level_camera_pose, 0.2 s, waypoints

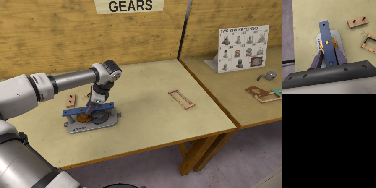R -241 463 402, -56 82 -12, -22 -1 97, 40. Base. Camera 556, 0 68 73, 100 0 0
R440616350444582488478499597040 B500500500

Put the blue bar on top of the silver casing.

R440616350444582488478499597048
